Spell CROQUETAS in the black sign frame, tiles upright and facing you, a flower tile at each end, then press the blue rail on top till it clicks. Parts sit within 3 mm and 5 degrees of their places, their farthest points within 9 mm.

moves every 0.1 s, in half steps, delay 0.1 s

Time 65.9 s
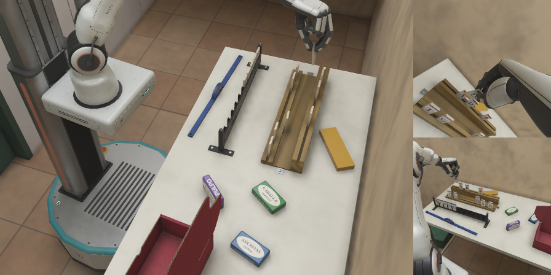C549 R583732544512591461594477476001t521556677i534579678m510578678r486558583l470558575e449649546

R398516454500506508500
R399518458501504510500r500502498l500501499
R398522463503504510500
R397524467503506510500
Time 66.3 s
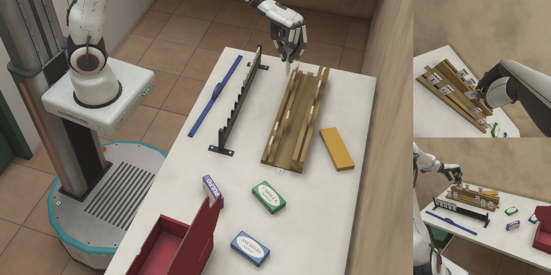C549 R558736534507592463595482473001t521556677i534579678m510578678r486560580l469559573e428639540

R396526471503506512500
R397528475503504512500
R403528480501504510500
R413524487500504508500
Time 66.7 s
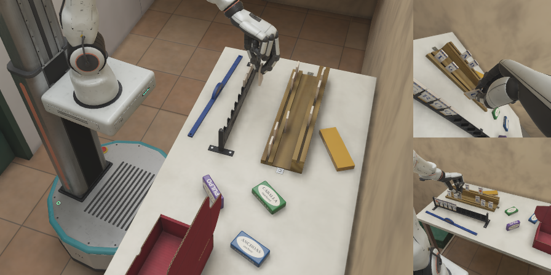C549 R539741529502593464595487471001t521556677i534579678m510578678r486560580l469560572e417636537

R439518497
R463512500502502506500
R484508501
R496504499
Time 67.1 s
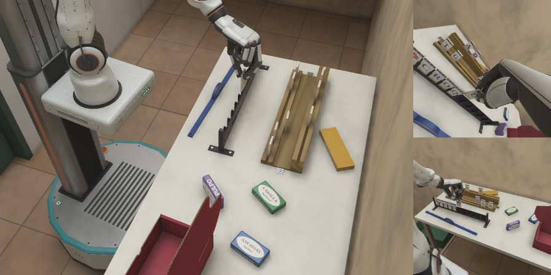C549 R527745528498594465595490469001t521556677i534579678m510578678r486560580l469560572e408634535

hold
hold
hold
hold
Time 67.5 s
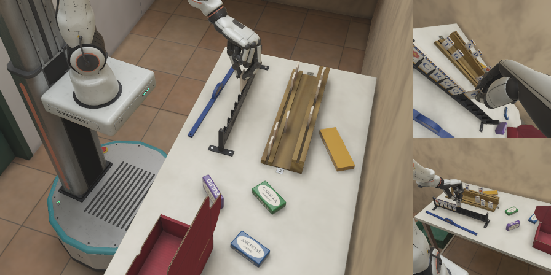C549 R527746528497594465595491469001t521556677i534579678m510578678r486560580l469560572e408634535

hold
R500502500
R501506502499500502500
R499508502497498505500
R499510502
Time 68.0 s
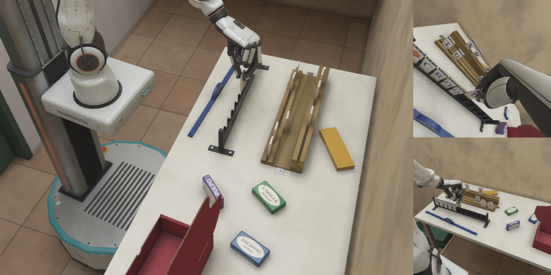C549 R527747529496593464595492470001t521556677i534579678m510578678r486560580l469560572e410635535

R498510501498498501500
R499508498
R501506498
R499508498
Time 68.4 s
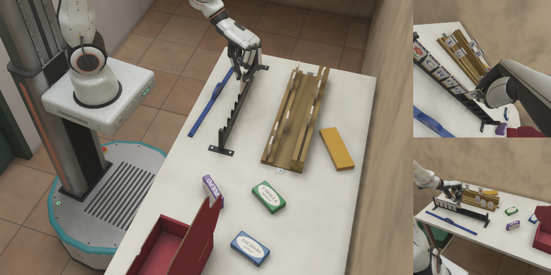C549 R527749529496593463595492471001t521556677i534579678m510578678r486560580l469560572e411635536

R498510499
R498510499
R498508499
R498508499
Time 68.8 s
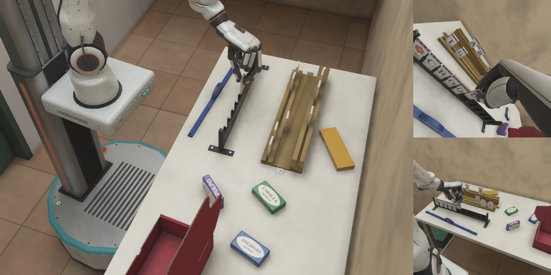C549 R527751529496593463595493470001t521556677i533579678m510578678r486560580l469560572e413635536

R498508499
R498508499
R498508499
R499510498
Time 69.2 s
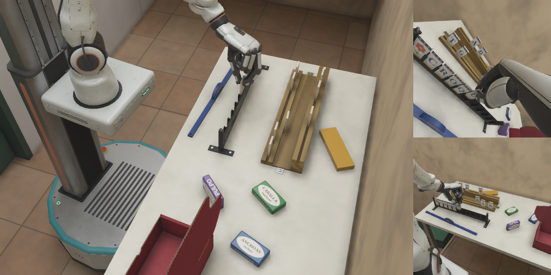C549 R527753529496593463595492470001t521556677i534579678m510578678r486560580l469560572e414635536

R499510498
R498508499
R498508499
R498510499
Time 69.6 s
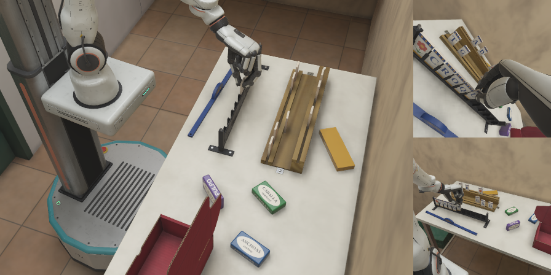C549 R527755529496593463595492471001t521556677i533579678m510578678r486560580l469560572e416635537

R498510499
R499508498
R499508498
R499508498
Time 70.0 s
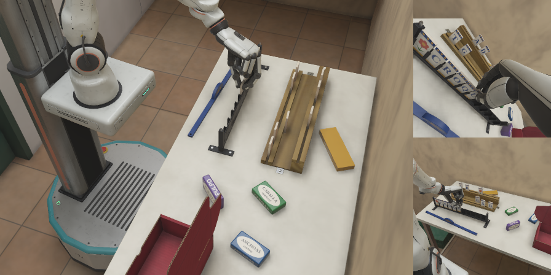C549 R527758529496593463595493471001t521556677i533578678m510578678r486560580l469560572e417636537

R498508499
hold
R500502500
hold
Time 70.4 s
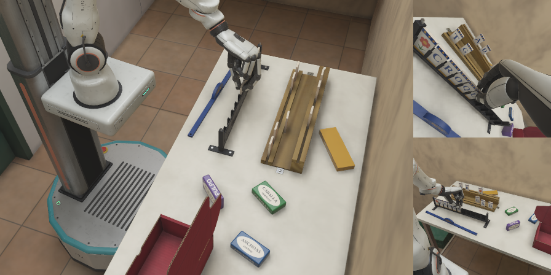C549 R527759529496593463595492471001t521556677i533578678m510578678r486560580l469560572e418636537

hold
Rt501514495i499494498r500501499
R498502499t500506498i499497499m499496498r500501500
Rt500499500i500501500m500501500r500499500
R497498497r500499500
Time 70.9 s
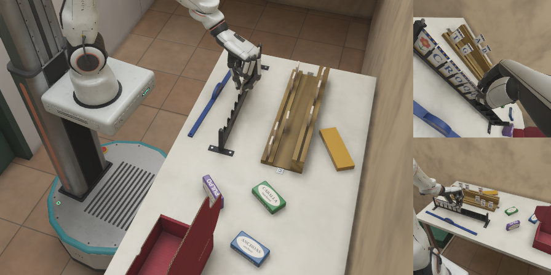C549 R527759529496593463595492471002t521555677i533579678m509578678r486561579l469560572e418636537

R499484496t500499500i500502500m500502500
R501468496t500498500i500502500m500502500
R509448489t500496500i500504500m500504500
R521440477t500490499i500510500m500509500r500499506l501497504
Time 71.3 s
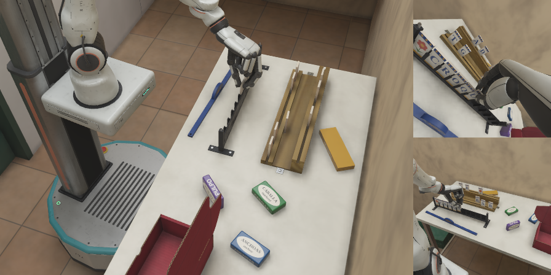C549 R528755529496593463595492471008t521552677i533581678m509581678r486560580l469560572e416635537

R541450461502498499500t500488499i500510501m500510500r500499505l500498504
R557470446t500492499i500506500r500498510l501497508
R569490435501498498500t500497500i500502500l500499505
R575508429501496498500r500499506
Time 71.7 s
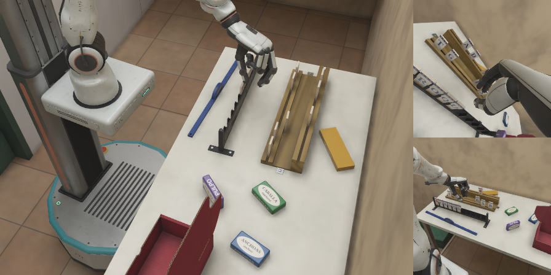C549 R540746518496593464596493472029t521541676i533590678m509591678r486557589l469556580e419636535

R577524428t500501500r500500503l501500502
R576532431499496496500t500501500r500500503l501499503
R569534437l501500502
R559534444501496496500l500500503
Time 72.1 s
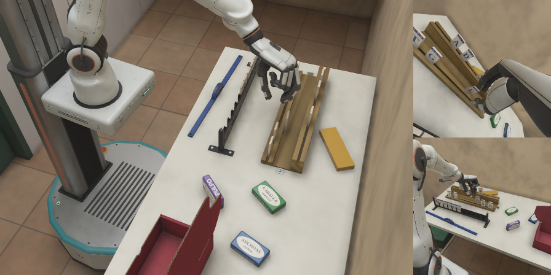C549 R555752505497594465596493474028t521542676i533591678m509591678r486557593l470555583e431639533

R538528460
R521520477
R506508492
hold
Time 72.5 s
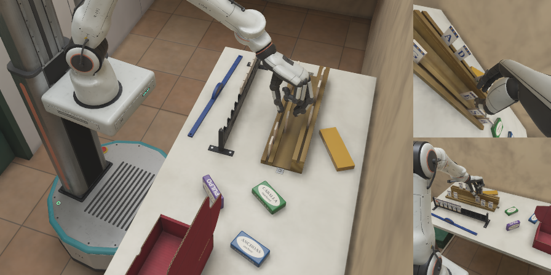C549 R563758498498594466597493475028t521542676i533591678m509591678r486557593l469556585e442644530

hold
R498498501499500498500
hold
hold
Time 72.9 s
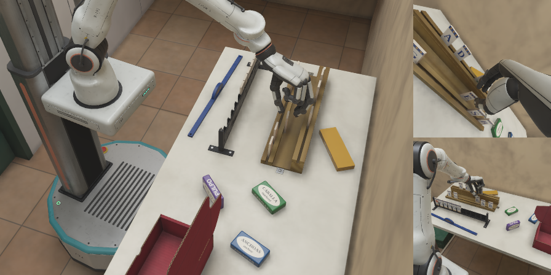C549 R563758498499594465596491475028t521542676i533591678m509591678r486557593l469556585e442644530

hold
R498506501499498498500m500498499
R496516501t500504500i500498500m499496499r500500499l501500499
R496526499t500501500r500500501l501500500
